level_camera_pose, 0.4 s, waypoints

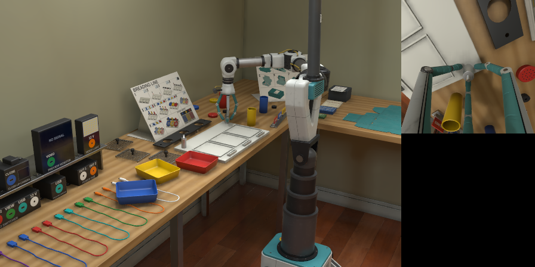R 148 897 2593, 0 100 0, -1 0 100, 34, tips 0 -23 199, 20 12 200, -20 12 200. Base. Camera 1794, 0 35 93, 100 0 0
R537724898500600500499500600034t500500500i500500500m500500500 B500500500

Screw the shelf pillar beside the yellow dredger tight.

R537724898500600500411500545026t500504501i496497500m505497500
